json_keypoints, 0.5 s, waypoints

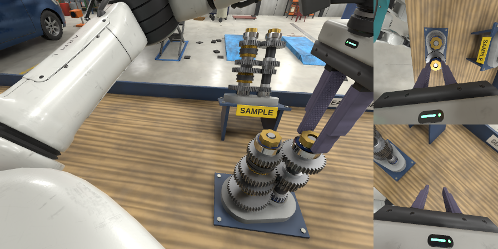R 593 -173 145, 19 41 -89, 91 -41 0, 46. L 446 32 241, 0 0 -100, 74 67 0, 35. Base. Head 40 40. Camera 135 55 456, 58 49 -64, 65 -76 0
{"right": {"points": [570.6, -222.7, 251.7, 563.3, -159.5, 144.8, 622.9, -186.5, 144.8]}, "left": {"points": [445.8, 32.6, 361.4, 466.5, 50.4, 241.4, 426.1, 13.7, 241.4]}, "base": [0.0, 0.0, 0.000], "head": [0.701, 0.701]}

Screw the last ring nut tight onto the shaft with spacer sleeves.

{"right": {"points": [570.6, -222.6, 251.9, 563.2, -159.4, 145.0, 622.9, -186.5, 145.0]}, "left": {"points": [445.8, 32.6, 361.4, 470.7, 54.6, 241.4, 421.9, 9.6, 241.4]}}
